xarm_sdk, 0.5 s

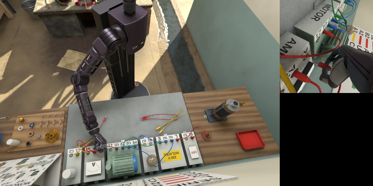R 406 -581 110, 54 -76 -36, 82 57 0, 2, tips 15 28 90, 16 46 91, 5 38 52, -9 37 46, -19 36 42. Base. Camera 598 -461 1026, -31 33 -89, 68 73 3
arm.set_servo_cartesian([406.5, -580.8, 109.9, 180.0, 69.0, 125.0])
arm.set_gripper_position(21)
arm.move_thumb(14.7, 27.7, 89.6)
arm.move_index(16.2, 46.5, 91.3)
arm.move_middle(5.2, 38.2, 52.2)
arm.move_ring(-8.8, 36.9, 46.2)
arm.move_little(-18.7, 36.0, 41.9)
base.move(0.0, 0.0, 0.0)

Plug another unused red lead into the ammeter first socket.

arm.set_servo_cartesian([404.3, -579.9, 91.1, 174.2, 68.5, 119.0])
arm.set_gripper_position(0)
arm.move_thumb(15.7, 41.7, 83.6)
arm.move_index(18.1, 33.5, 83.4)
arm.move_middle(5.2, 37.5, 51.9)
arm.move_ring(-8.8, 35.9, 46.2)
arm.move_little(-18.7, 35.0, 42.9)
base.move(0.1, 0.1, 0.0)
